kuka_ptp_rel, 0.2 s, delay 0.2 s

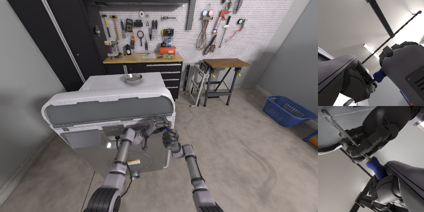R joints 36 -5 50 158 -98 84, 559 -80 968, -7 -34 94, -3 94 34, 0, tips 18 63 109, 21 41 65, 5 41 69, -11 35 61, -27 36 56. L joints 46 -5 47 122 -77 -95, 638 -56 904, 18 -98 -3, 0 3 -100, 0, tips 14 -47 122, 21 -51 125, 5 -47 124, -11 -48 122, -30 -55 109. Torso joints 262. Base. Head 0 40. Camera 244 0 1385, 76 0 -64, 0 -100 0

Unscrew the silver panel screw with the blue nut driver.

R: PTP_REL {A1 -0.34, A2 2.15, A3 11.73, A4 -17.93, A5 1.21, A6 9.74}
L: GRIP(0.2)
